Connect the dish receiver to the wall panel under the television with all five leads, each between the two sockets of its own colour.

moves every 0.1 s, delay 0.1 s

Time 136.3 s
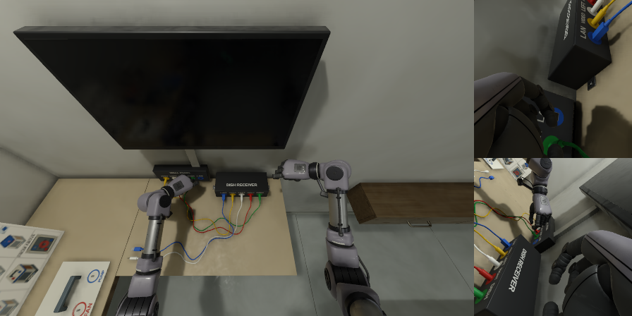C554 R547651337473591531405469507010t516529608i522564609m505543574r489540566l473538560e578642248 L440681341495585553415524454010t515472608i522436610m505457574r489460566l473462559e431651228 E500555

L498484484501487502500
L495488481501484503500
L490489475501483503500
L485492470500482503500
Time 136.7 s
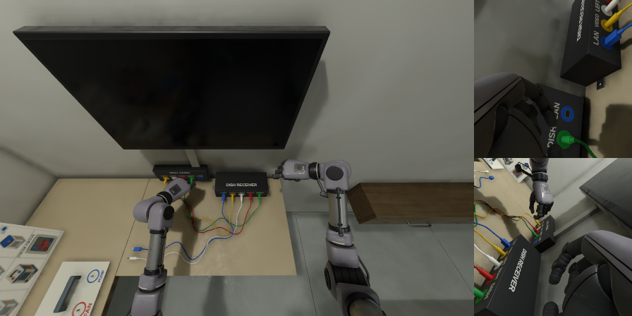C554 R547651337473591530405470507010t516529608i522564609m505543574r489540566l473538560e578642248 L437674333482584552425522438010t515472608i522436610m505457574r489460566l473462560e437654218 E500555

L482494466500482503500
L480497464501482503500
L477499460501482503500
L475501459500482503500
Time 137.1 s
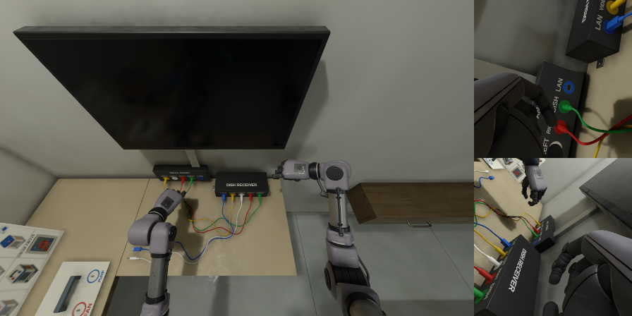C554 R547651337473591530405469507010t516529608i522564609m505543574r489540566l473538560e578642248 L429671317466582545443520420010t515472608i522436610m505457574r489460566l473462560e443655203 E500555

L473502458500482504500
L473504458500482504500
L472507457500482504500
L472509459501483503500
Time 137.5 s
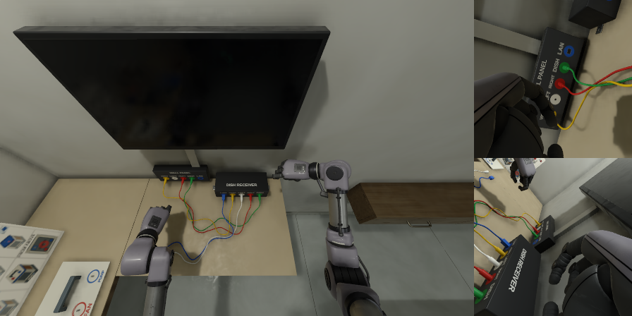C554 R547651337473591530405469507010t516529608i522564609m505543574r489540566l473538560e578642248 L417672298451580534466519408010t515472608i522436610m505457574r489460566l473462560e444652185 E500555

L473510460501483503500
L474512461500482504500
L475514464500482504500
L476515467500482503500
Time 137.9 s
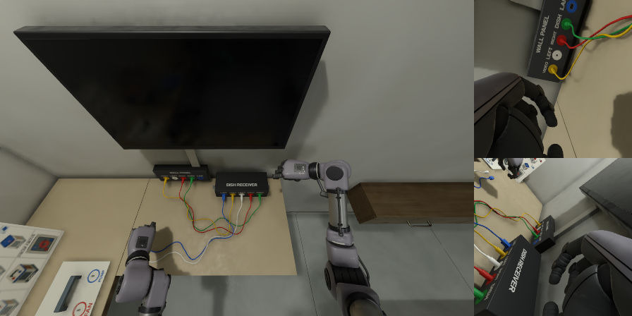C554 R547651337473591530405469507010t516529608i522564609m505543574r489540566l473538560e578642248 L405676280441578521490518402010t515472608i522436610m505457574r489460566l473462560e438646168 E500555

L478515470500482503500
L482517475501481503500
L486519480501483503500
L489521485500489502500
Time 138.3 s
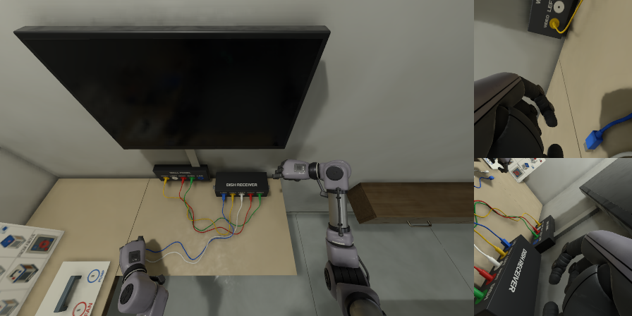C554 R547651337473591531405469507010t516529608i522564609m505543574r489540566l473538560e578642249 L396683267434575505516520403010t515472608i522436610m505457574r489460566l473462560e434642161 E500555

L492521490
L496513495
hold
hold
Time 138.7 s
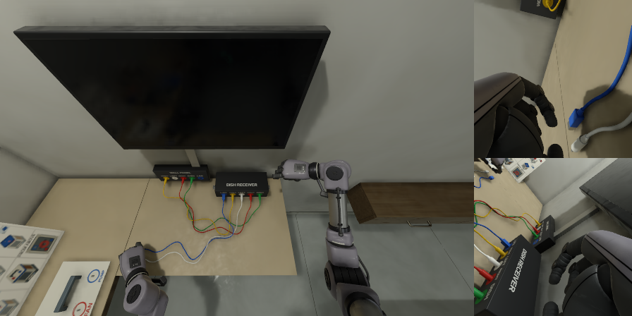C554 R547651337473591531405469507010t516529608i522564609m505543574r489540566l473538560e578642248 L393690263433574500522520404010t515472608i522436610m505457574r489460566l473462560e432641161 E500555

L500500500
L500501500t500498500i500502500
L500507500
L501513500500501500500t501493498i500506497m500500498r500500499l500500498
L500518500t500498500i500502500m500500501r500500501l500500499
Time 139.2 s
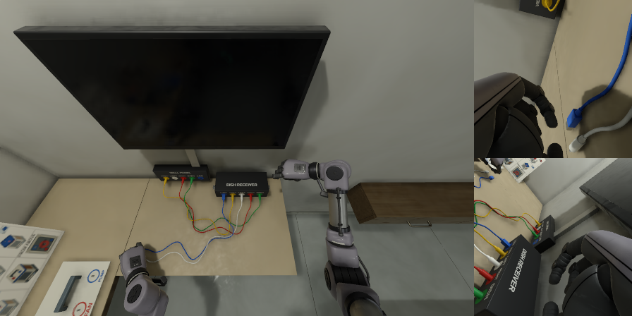C554 R547651337473591531405469507010t516529608i522564609m505543574r489540566l473538560e578642248 L393692263433574500522520404008t516470608i522438610m505457574r489460566l473462560e432641161 E500555

L500519500t500497499i500504499m500500499r500500499
L500515501t501492497i500508497m500500497r500500497l500500498
L500511500t500502501i500499501m500500501r500500501l500500501
L500506500t499503502i500495502m500500502r500500502
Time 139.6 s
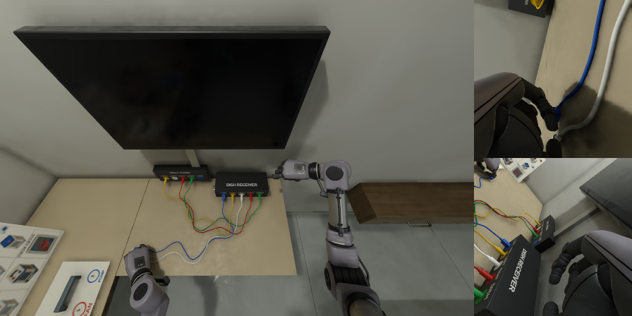C554 R547651337473591531405470507010t516529608i522564609m505543574r489540566l473538560e578642248 L393699263433574501521519404000t516465607i522444607m505456573r489460564l473462558e432642163 E500555

Lt499505502r500500502
Li500496502
Lt500504502i500496502
hold
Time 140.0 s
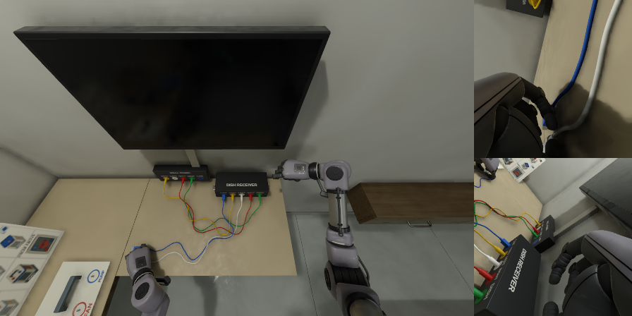C554 R547651337473591531405469507010t516529608i522564609m505543574r489540566l473538560e578642248 L393700263433574501521520404002t515466607i522441609m505456574r489460566l473462559e433643163 E500555

Lt501497501i500502501
Lt501495501i500504501
hold
Lt500496500i499505500
Lt500497500i500505500
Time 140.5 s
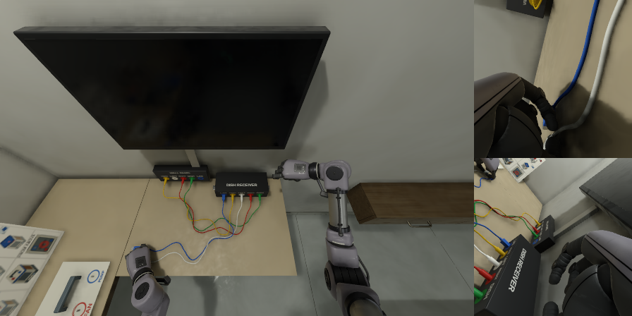C554 R547651337473591531405469507010t516529608i522564609m505543574r489540566l473538560e578642248 L393700264433574501521520404000t516462608i522442610m505456574r489460566l473462559e433643163 E500555

Lt500497500i500505500
Lt500500499i500502499
Lt501497498i500505498m500500497r500500498l500500498
Lt501496498r500500497
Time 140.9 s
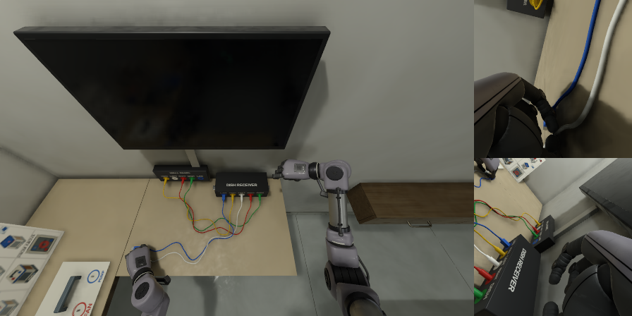C554 R547651337473591531405469507010t516529608i522564609m505543574r489540566l473538560e578642248 L393700264433574501521520404000t515461609i522444610m505456574r489460566l473462559e433643163 E500555

Lm500500497r500500497l500500497
Lm500500497r500500497
Lm500500497r500500497l500500498
Lm500500497r500500497l500500498
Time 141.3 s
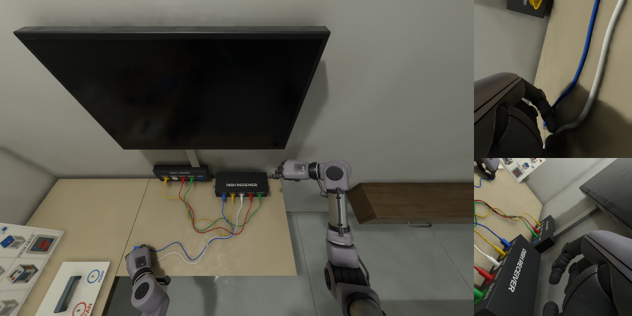C554 R547651337473591531405469507010t516529608i522564609m505543574r489540566l473538560e578642248 L393700264433574501521520404000t515461609i522444609m505456570r489460562l473462556e433643163 E500555

L500501497t501493496i499508496m500500497r500499497l500500498
L500499497t502489494i499511494m500500497l500499498
L500492499499503500500i499512493m500500497r500499498l500499498
L501482503499507499500t502490495i499510494m500500497r500499498l500499498
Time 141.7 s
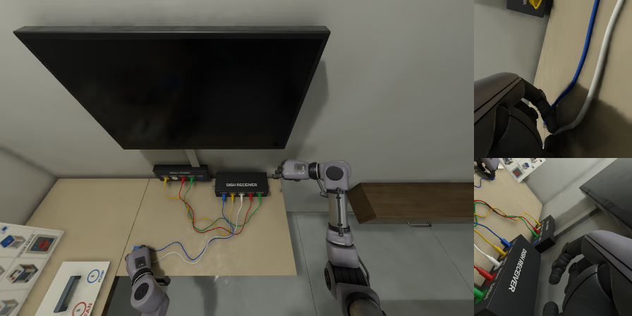C554 R547651337473591531405470507010t516529608i522564609m505543574r489540566l473538560e578642248 L393699263433574501520519404000t514461608i522445610m505456566r488459559l473462554e432642163 E500555

L503476509499511498500t502494497i499507496m500499498r500499498l500499498
L505474516499514497500t502495498i499506497m500499498
L508475522498516496500r500499499l500499499
L509476527498517496500t502495498
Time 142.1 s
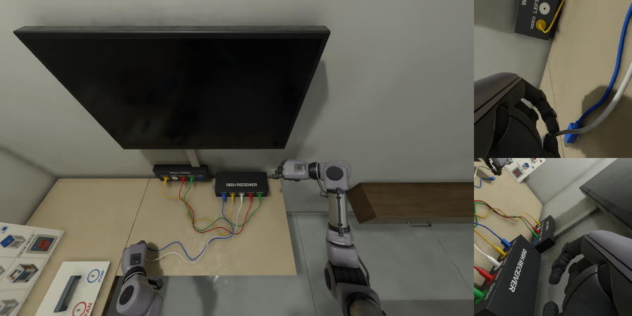C554 R547651337473591531405469507010t516529608i522564609m505543574r489540566l473538560e578642248 L395689269437577511503517402000t514460608i522446610m505455563r488458556l472461551e427640160 E500555

L511479532499517497500t503493497i500507496
L512481536498517497500t503492496i500508495
L514485538498517496500t503491495i499509494
L514488539498518496500t503490494i499511493
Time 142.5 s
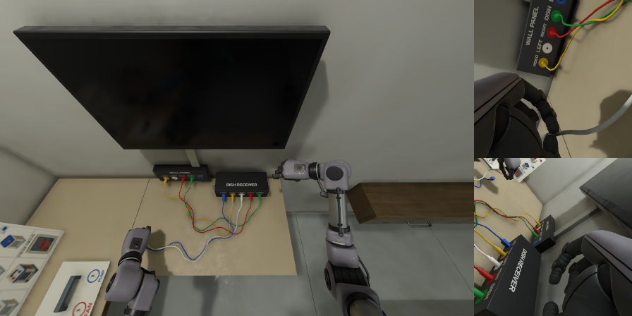C554 R547651337473591531405470507010t516529608i522564609m505543574r489540566l473538560e578642248 L400681284446580524479515403000t514459608i521446610m505455563r488457556l472460551e422642167 E500555

L513490540498518496500t503489494
L513492541498517496500i499511493
L513496539498517496500
L512500537498517496500
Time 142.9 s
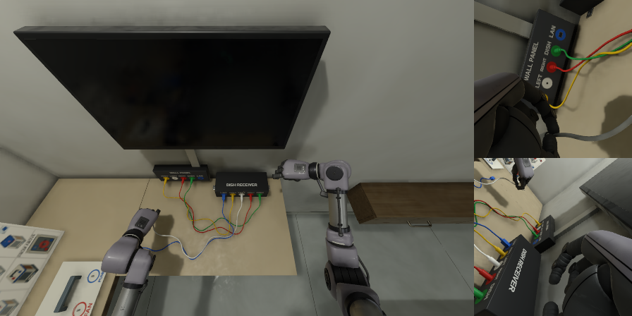C554 R547651337473591531405470507010t516529608i522564609m505543574r489540566l473538560e578642248 L406677302458584534455514412000t513459607i521447609m505455563r488457556l472460551e417647182 E500555

L511501536498517496500
L510503535498518496500
L509506532498518496500
L508507529498517496500
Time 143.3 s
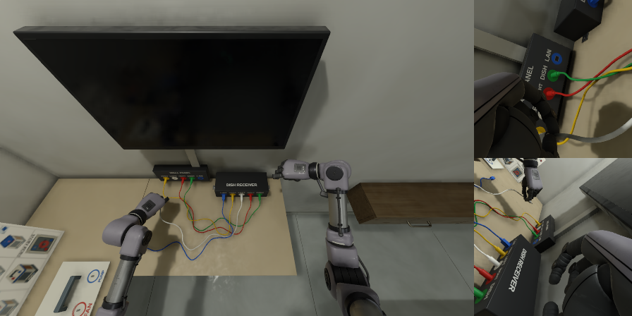C554 R547651337473591531405470507010t516529608i522564609m505543574r489540566l473538560e578642248 L412678318473587541434514426000t513459607i521447609m505455563r488457556l472460551e412648199 E500555

L507509527498517496500
L506510524498517496500
L504511522499516496500
L503513521499515496500
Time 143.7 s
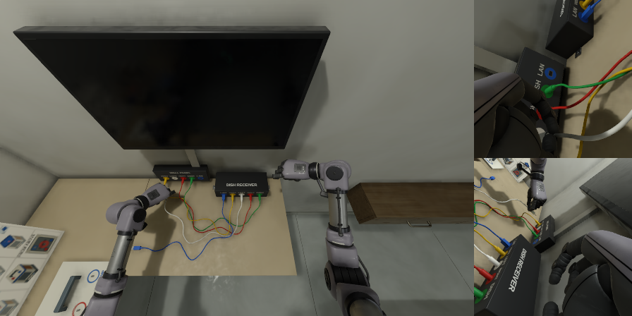C554 R547651337473591531405470507010t516529608i522564609m505543574r489540566l473538560e578642248 L415682329488589544418516444000t513459607i521447609m505455563r488457556l472460551e409647215 E500555

L503513520499511497500
L504513519499506498500
L503510514
L501505506t504491496i499509495
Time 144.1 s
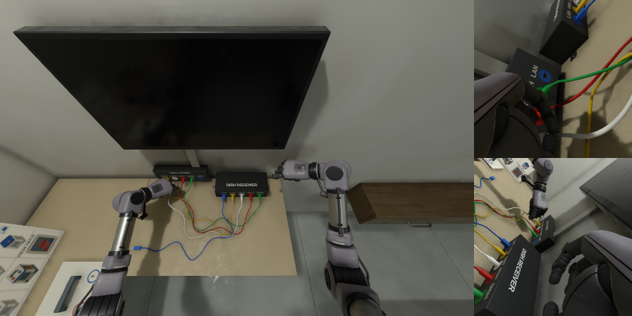C554 R547651337473591531405470507010t516529608i522564609m505543574r489540566l473538560e578642248 L417688338498590544412519456000t513459607i521447609m505455563r488457556l472460551e410645228 E500555

Lt503492496i499508495
Lt503496498i500505497
Lt503495498
L500500501499499500500
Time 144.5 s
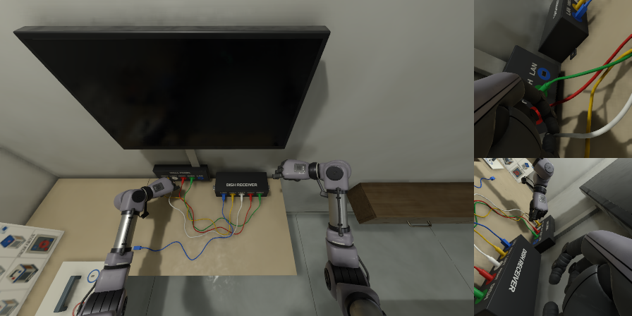C554 R547651337473591531405469507010t516529608i522564609m505543574r489540566l473538560e578642248 L417689339497590543412519456000t513459608i521447610m505455563r488457556l472460551e411644231 E500555

L499499504498497500500
L499499506497496500500
L499500506497497500500
L500500505499498500500
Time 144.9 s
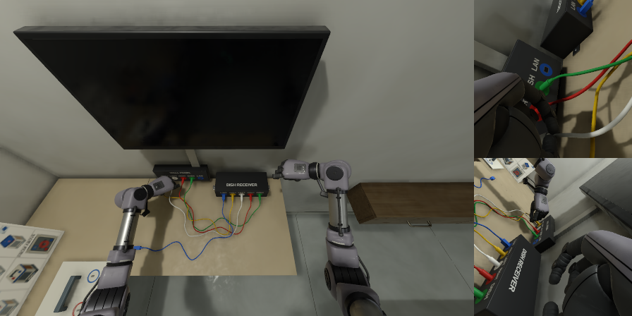C554 R547651337473591531405470507010t516529608i522564609m505543574r489540566l473538560e578642248 L416689340496591540414517452000t513459608i521447610m505455563r488457556l472460551e413644232 E500555

L500499505
L500499505
L500499505
L500499504
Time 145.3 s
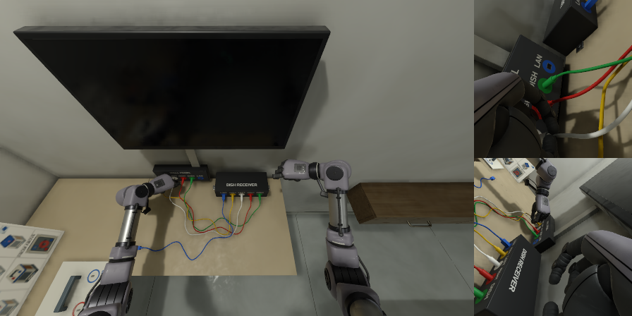C554 R547651337473591531405470507010t516529608i522564609m505543574r489540566l473538560e578642248 L416688342495592540415517450000t513459608i521447610m505455563r488457556l472460551e414644235 E500555

hold
L500500502t503494497i499506496
Lt503493496i499508495
Lt503491496
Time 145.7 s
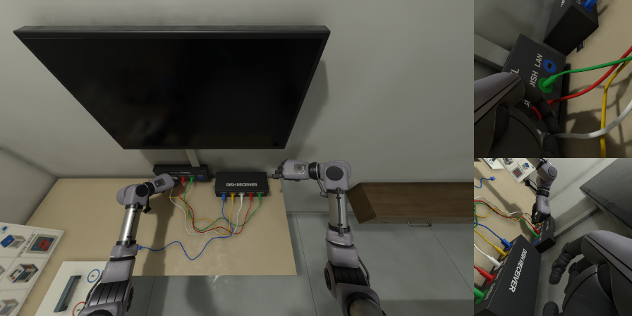C554 R547651337473591531405469507010t516529608i522564609m505543574r489540566l473538560e578642249 L416689343495592540415517450000t513459608i521447610m505455563r488457556l472460551e414644236 E500555

Lt504490495i499510494
L500498503501500501500t504489494i499511493
L500498505503500501500
L500498506504500500500
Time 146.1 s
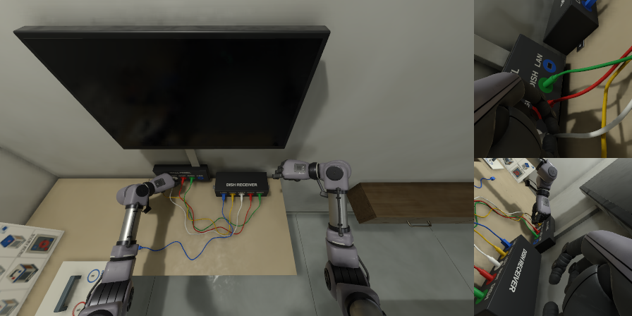C554 R547652337473591530405469507010t516529608i522564609m505543574r489540566l473538560e578642249 L416688343495591541415517451000t513459608i521447610m505455563r488457556l472460551e414644236 E500555

L499498507505500500500
L499498507505500500500
L500497508505500500500
L500497509505500500500
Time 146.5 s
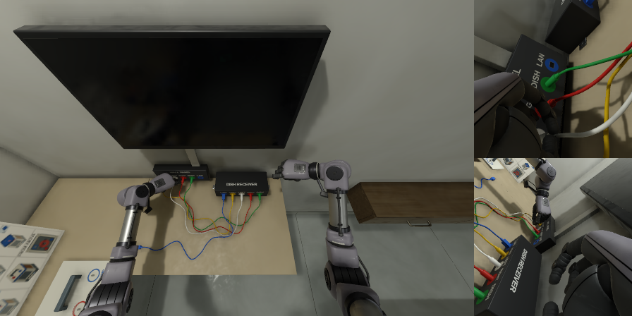C554 R547652337473591530405469507010t516529608i522564609m505543574r489540566l473538560e578642249 L416688345495589546415520452000t513459607i521447609m505455563r488457556l472460551e414644235 E500555

L500496510505500500500
L500496511505500500500
L500495512505500500500
L500496511
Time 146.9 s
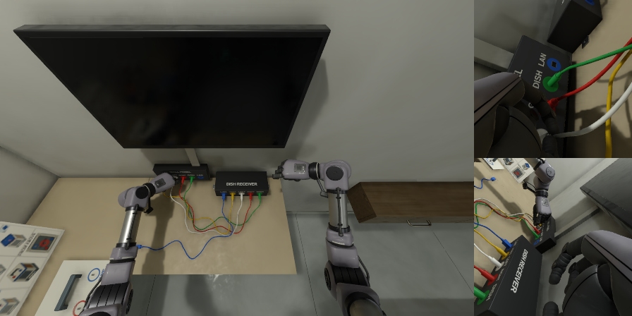C554 R547652336473591530405470507010t516529608i522564609m505543574r489540566l473538560e578642249 L416688346495586551415523453000t513460607i521448609m505455563r488457556l472460551e414644235 E500555

hold
hold
L500494511
L500494512t504490496i500507495
L500493513t504491497i500506496
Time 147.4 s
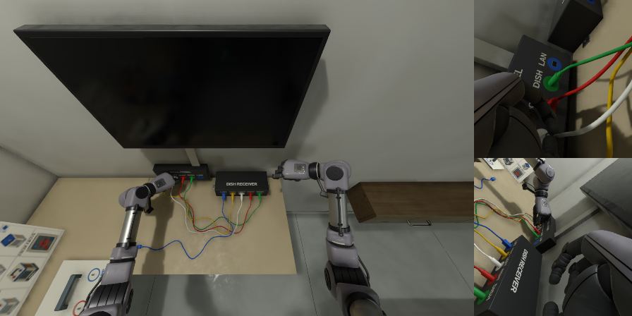C554 R547652336473591530405470507010t516529608i522564609m505543574r489540566l473538560e578642249 L416688346495585552415523453000t513460607i521448609m505455563r488457556l472460551e414644235 E500555

Lt503492498
L499495509i500505497
L499496505t503493498
L499498501i500504497
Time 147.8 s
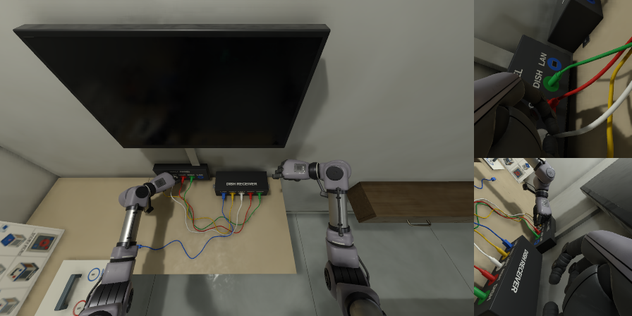C554 R547652336473591530405470507010t516529608i522564609m505543574r489540566l473538560e578641249 L416688347495585552415523454000t513461607i521448609m505455563r488457556l472460551e414644235 E500555

L499499498t503493498
hold
L500500499t503495498i500504497
Lt503497499i500503498m500500501r500500501l500500501
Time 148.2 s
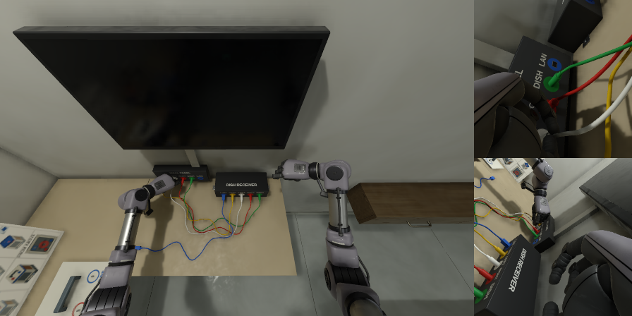C554 R547651337473591531405469507010t516529608i522564609m505543574r489540566l473538560e578642248 L416688345495585553415524454000t513459608i521446610m505455563r488457556l472460551e413645232 E500555

Lm500500503r500501502l500501502
Lm500501504r500501503l500501502
Lr500501503l500501502
Lm500500502
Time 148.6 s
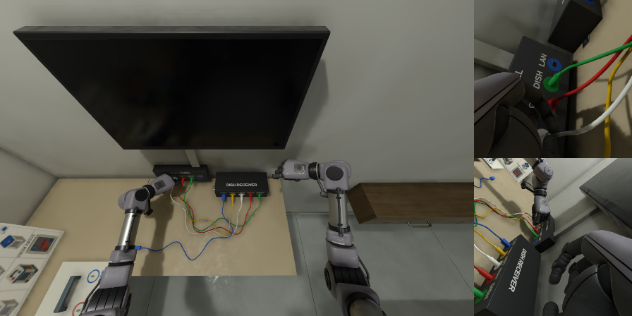C554 R547651337473591531405469507010t516529608i522564609m505543574r489540566l473538560e578642248 L416688345495585553415524454000t513459608i521446610m505456565r488458558l472461553e413645232 E500555

hold
L500500499
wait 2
L500500498t502499499i500502498m500501501r500501501l500500501
L500500496t502504500i500497499m500501503r500501503l500501503
L500500495t502510501i501493499m500500505r500501505l500501504
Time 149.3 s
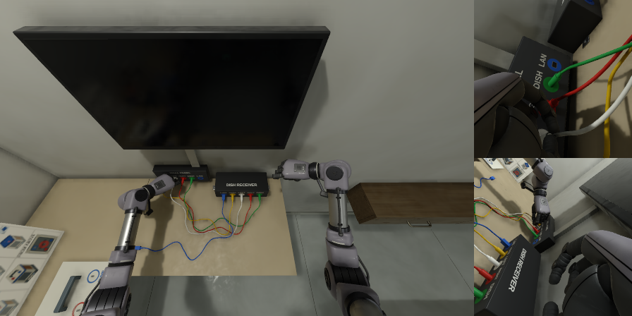C554 R547651337473591531405469507010t516529608i522564609m505543574r489540566l473538560e578642248 L416688345495585553415524454000t514460608i522445610m505456568r488459561l473461555e413645232 E500555

L500498495t501511501i501491500m500500506r500501505l500501504
L500494496m500500504
L500488495
L500480490
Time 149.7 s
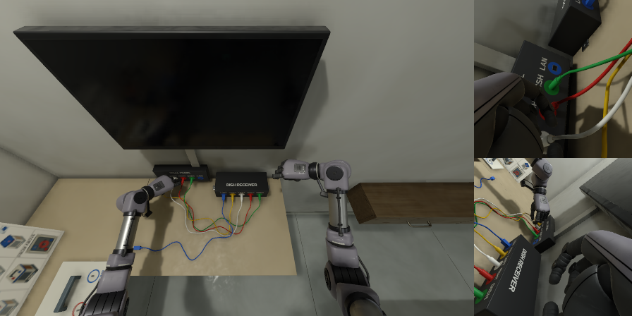C554 R547651337473591531405469507010t516529608i522564609m505543574r489540566l473538560e578642248 L416686343495585553415524454009t515471609i522436610m505457574r489460566l473463559e412645230 E500555

L500474485500498500500
L500477484500493501500
L499484485500487502500
L499489483501484502500
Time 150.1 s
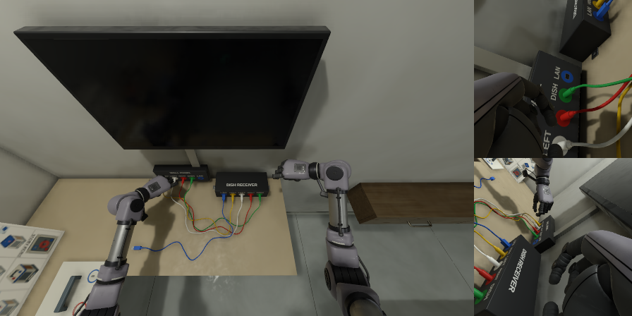C554 R547651337473591530405469507010t516529608i522564609m505543574r489540566l473538560e578642248 L416677337490585552418522447010t515471609i522436610m505457574r489460566l473463559e409646222 E500555

L497490478501483503500
L494492474501482503500
L492494471501482503500
L491496469501482503500
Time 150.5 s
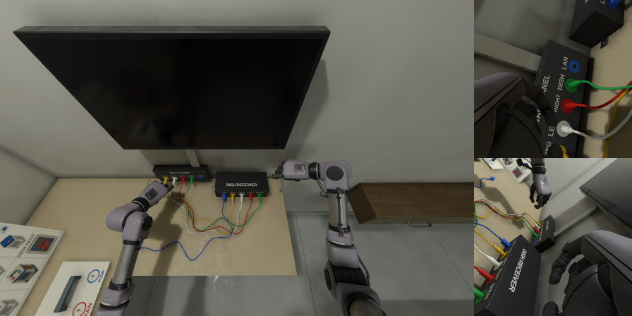C554 R547651337473591530405469507010t516529608i522564609m505543574r489540566l473538560e578642248 L413672326474583548434521428010t515471609i522436610m505457574r489460566l473463559e414649210 E500555

L489498466500482503500
L488501465500482503500
L487502464501482503500
L487505463501482504500
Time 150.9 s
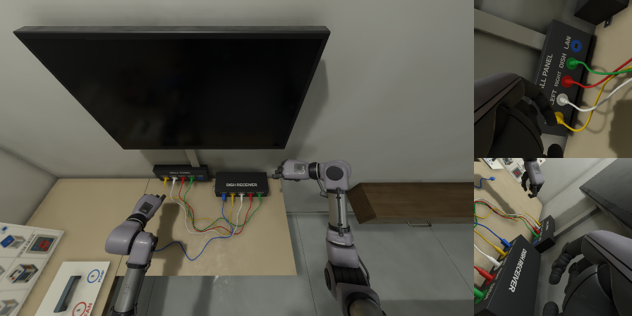C554 R547651337473591530405469507010t516529608i522564609m505543574r489540566l473538560e578642248 L408672311458582540455519413010t515471609i522436610m505457574r489460566l473463559e420650195 E500555

L487507463500482504500
L487508464500481503500
L487510466500482503500
L487512467500482504500
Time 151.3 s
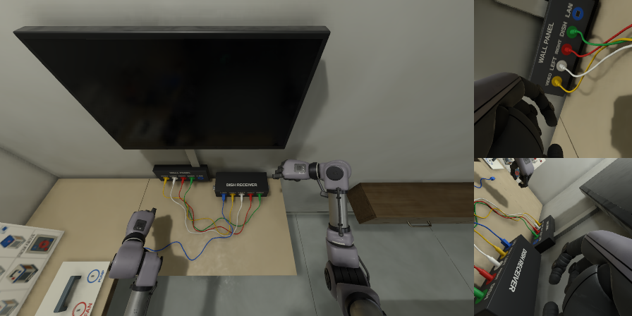C554 R547651337473591530405469507010t516529608i522564609m505543574r489540566l473538560e578642248 L402674295446580527479518404010t515471609i522436610m505457574r489460566l473463559e426649180 E500555

L487513469501482504500
L489514472501482503500
L490515475500482503500
L491517480500482503500
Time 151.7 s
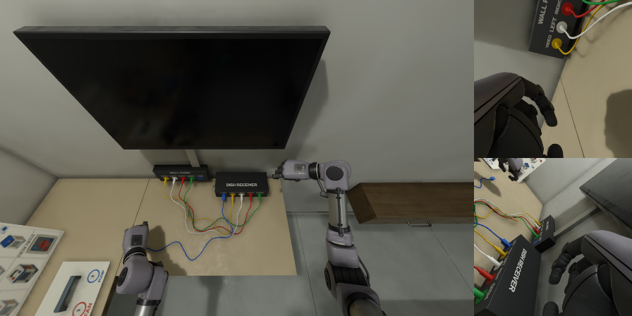C554 R547651337473591530405469507010t516529608i522564609m505543574r489540566l473538560e578642248 L397680281437577512505519402010t515471609i522436610m505457574r489460566l473463559e431647171 E500555

L492519483500483503500
L495520488500489502500
L497520491
L498513495
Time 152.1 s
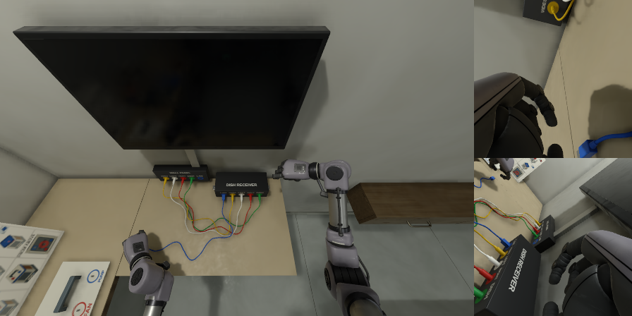C554 R547651337473591531405470507010t516529608i522564609m505543574r489540566l473538560e578642248 L394688274433575499524520405010t515471609i522436610m505457574r489460566l473463559e436647171 E500555

hold
hold
L500500501
hold
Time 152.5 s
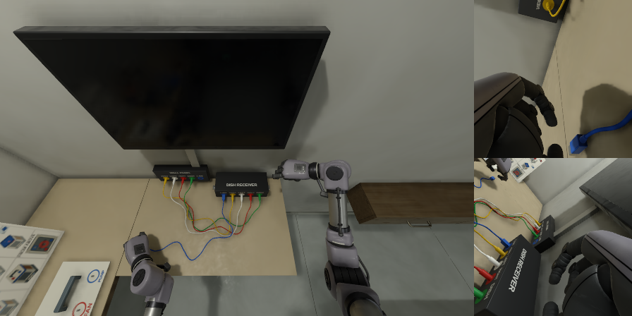C554 R547651337473591531405469507010t516529608i522564609m505543574r489540566l473538560e578642248 L393690273433575499524519405010t515471609i522436610m505457574r489460566l473463559e435647170 E500555

hold
hold
L500500501
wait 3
L500507500
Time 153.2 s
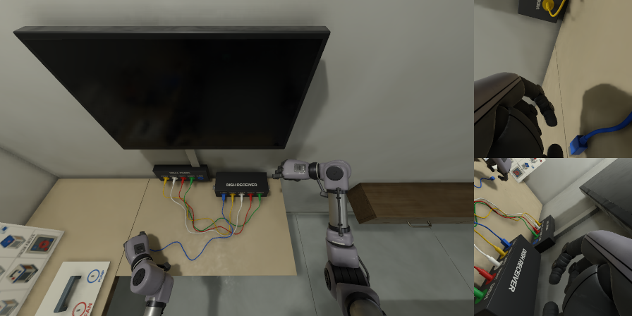C554 R547651337473591531405469507010t516529608i522564609m505543574r489540566l473538560e578642248 L393690273433575499524519405010t515471609i522436610m505457574r489460566l473463559e435647171 E500555

L500514500
L500518500
L500519500
L500515500501500500500
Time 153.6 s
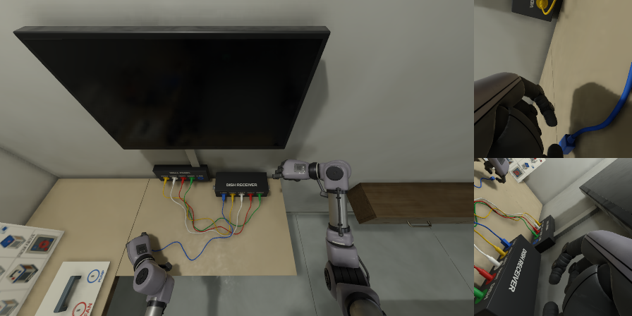C554 R547651337473591531405470507010t516529608i522564609m505543574r489540566l473538560e578642248 L393696273433574499524519405010t515471609i522436610m505457574r489460566l473463559e435647171 E500555

L500511500
L500506499500500500500
hold
hold
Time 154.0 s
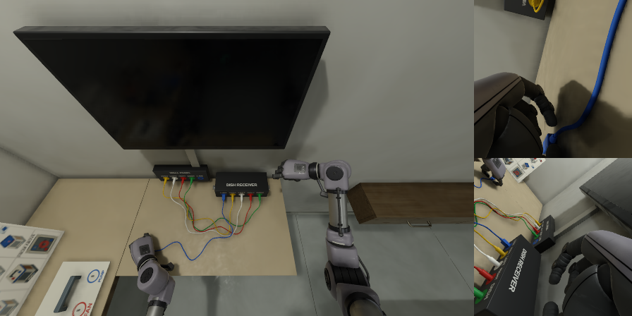C554 R547651337473591531405469507010t516529608i522564609m505543574r489540566l473538560e578642248 L393700273433574499524520405009t514471608i522436610m505457574r489460566l473463559e435648172 E500555

Lt502500501
Lt502497501i500502500
Lt502494501i500505500
Lt502496501
Lt501497500i499505500
